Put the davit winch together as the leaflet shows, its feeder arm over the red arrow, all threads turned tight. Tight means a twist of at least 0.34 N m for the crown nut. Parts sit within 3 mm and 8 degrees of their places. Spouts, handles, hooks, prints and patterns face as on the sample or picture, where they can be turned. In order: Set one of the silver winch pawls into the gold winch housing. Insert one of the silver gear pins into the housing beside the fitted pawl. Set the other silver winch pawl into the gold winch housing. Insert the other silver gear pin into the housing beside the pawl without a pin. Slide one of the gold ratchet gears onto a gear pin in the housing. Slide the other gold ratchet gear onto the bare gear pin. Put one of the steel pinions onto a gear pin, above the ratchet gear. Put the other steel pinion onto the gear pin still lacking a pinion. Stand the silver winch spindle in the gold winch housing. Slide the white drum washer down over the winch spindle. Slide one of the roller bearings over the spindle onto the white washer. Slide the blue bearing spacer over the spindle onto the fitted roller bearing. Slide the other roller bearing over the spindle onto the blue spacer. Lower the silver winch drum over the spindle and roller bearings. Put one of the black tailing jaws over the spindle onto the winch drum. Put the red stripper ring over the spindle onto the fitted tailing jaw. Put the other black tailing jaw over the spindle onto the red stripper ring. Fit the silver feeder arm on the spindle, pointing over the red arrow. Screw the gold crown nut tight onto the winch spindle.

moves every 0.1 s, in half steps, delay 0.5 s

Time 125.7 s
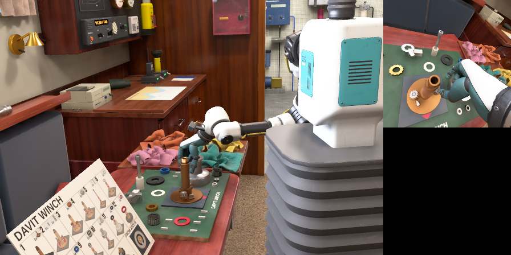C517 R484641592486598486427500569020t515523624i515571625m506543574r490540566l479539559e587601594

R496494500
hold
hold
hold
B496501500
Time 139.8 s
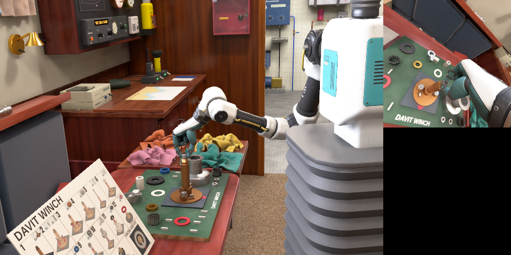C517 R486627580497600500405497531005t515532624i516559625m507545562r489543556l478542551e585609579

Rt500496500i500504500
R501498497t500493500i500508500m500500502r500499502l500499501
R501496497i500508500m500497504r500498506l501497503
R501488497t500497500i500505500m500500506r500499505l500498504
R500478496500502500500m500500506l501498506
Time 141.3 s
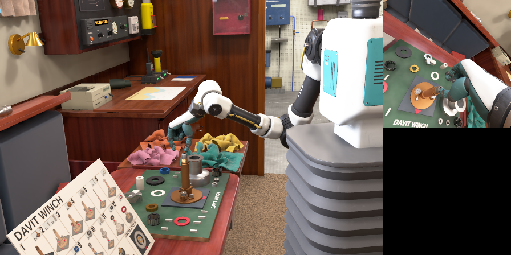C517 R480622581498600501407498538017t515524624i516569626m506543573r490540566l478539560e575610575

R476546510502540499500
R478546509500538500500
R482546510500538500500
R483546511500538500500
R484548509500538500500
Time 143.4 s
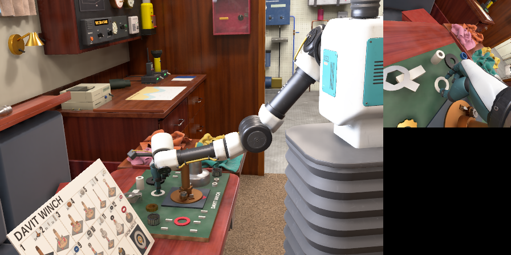C517 R459663591500600500479500598017t515524624i516569626m506543574r490540566l478539560e543602551

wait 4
Rt500499500i499502500
Rt500492502i499510502
Rt500479502i499523501
Rt500469499i500530498
Rt500472497i501525496
hold
hold
Ri500502500
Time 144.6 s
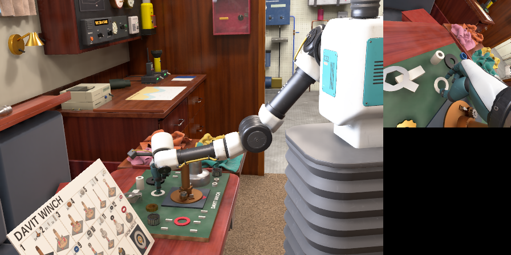C517 R459663592500600500479500598025t515520625i515576627m506544574r490540566l478539560e543602551

hold
R502498499t500515501i499484500
R504500498t500516501i499486502
R504502498t500513499i500488500
R504504498t500508494i500488488
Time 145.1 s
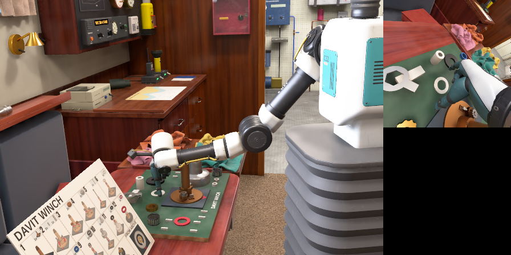C517 R459663592500600500479500598071t515488623i516605623m506544574r490540566l478539560e543602551

R502504499t500505493i501489486
R502502499i500497492
R501502497t500504493i500500495
R501502497t500505496i500499500
R504504498t500510499i501490498m500500498r500500498l501500498
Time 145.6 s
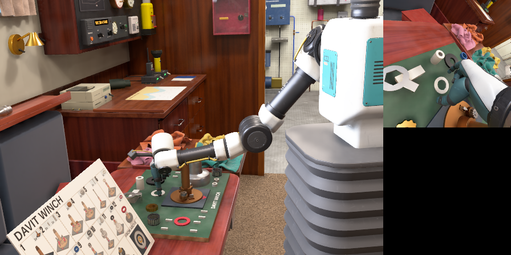C517 R459664592500600500479500598048t515504624i515590625m506544574r490540566l478539560e543602551

R504504498t500502495i500499498m500500501r499500500l501500500
R504508498t500504499i500496499m500500499r500500499l500500499
R502516499t500496498i500505499m500500501r500500501l500500501
R502520499501500497500t500498498i500503500
R501518497
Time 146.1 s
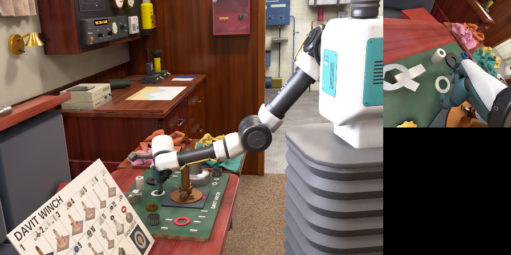C517 R459665592500600500479500598035t515512614i515581612m506544574r490540566l478539560e543602551

R501512497500500500500
hold
R504508498
hold
hold
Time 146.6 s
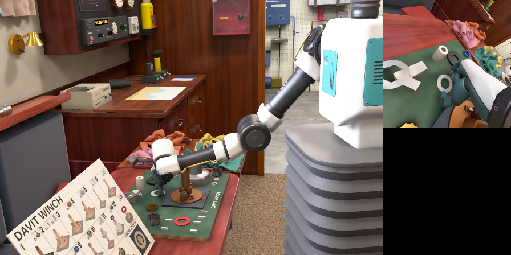C517 R459669592501600500479500598033t514513610i515580610m506544574r490540566l479539560e541600550

Rt502505497i501495498
hold
Ri501495498
Rt501506500i501496500
Rt500501500i500499500
Rt500503499i500497499m500500499r500500499l500500499
Rt500503499i501495499m500500497r500500497l501500497
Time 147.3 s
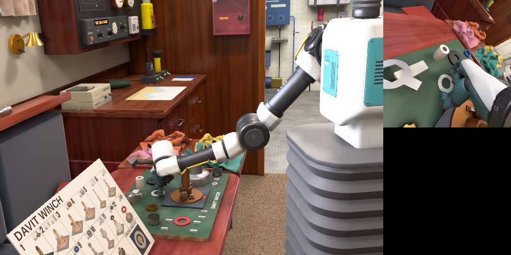C517 R459670592500600500479500598031t515516608i516579609m506544574r490540566l479539560e540600551

hold
Rm500500497r500500497
Rm500500497r500500497l501500497
Rm500500497
Rm500500497r500500497
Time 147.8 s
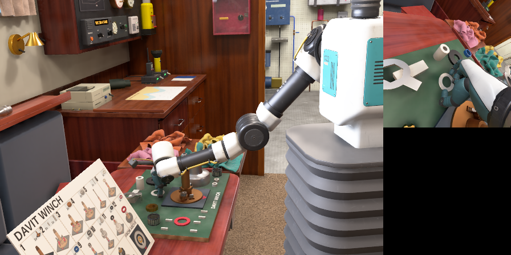C517 R459670592500600500479500598027t516519606i516578607m506544573r490540565l479539559e540600550

Rm500500497r500501497l500501498
hold
R503494497m500500497
R502486495
R503474497m500501498r499501499l500501499
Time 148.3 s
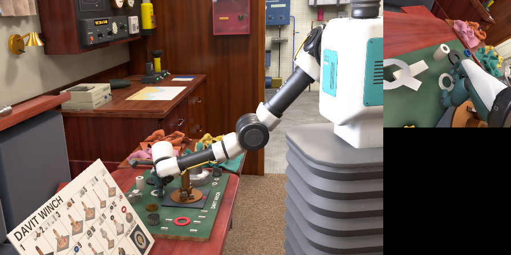C517 R459670592500600500479500598028t516518606i516578607m506544568r490540561l479539555e540600550

R505460496499496503500
R508442494499490507500
R513424490498486510500
R519412488496480512500
R522408486495474515500
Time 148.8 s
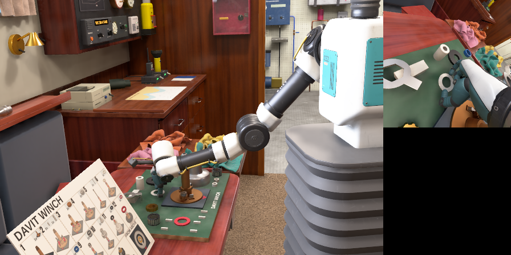C517 R459669592500600500479500598028t516518607i516577608m506544564r490541558l479540553e542601550

R526408485495472515500
R530408483494470518500
R538412478492470516500
R546418474490470517500
R557424470489472515500
